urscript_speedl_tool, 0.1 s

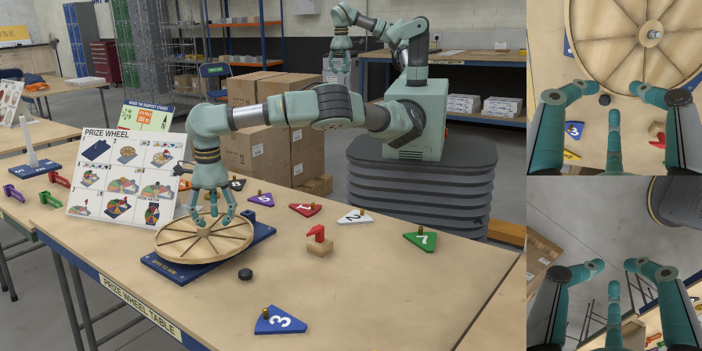R 330 274 2001, 0 100 0, -53 0 -85, 30, tips 0 -23 147, 20 12 147, -20 12 147. L -150 469 977, -1 100 0, -7 0 100, 46, tips 0 31 146, 27 -15 146, -27 -15 147. Base. Camera 1404, -2 35 94, 100 6 0

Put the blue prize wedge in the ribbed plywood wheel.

speedl(in_tool([0.000, 0.000, 0.000, 0.00, 0.00, 0.00]), a=5) # right
rq_move(200) # right
set_thumb([0.000, 0.000, 0.000]) # right
set_index([0.000, 0.000, 0.000]) # right
set_middle([0.000, 0.000, 0.000]) # right
speedl(in_tool([-0.067, -0.207, 0.002, -0.02, -0.01, -0.39]), a=5) # left
rq_move(173) # left
set_thumb([0.000, 0.000, 0.000]) # left
set_index([0.000, 0.000, 0.000]) # left
set_middle([0.000, 0.000, 0.000]) # left
set_base([0.000, 0.000, 0.00])
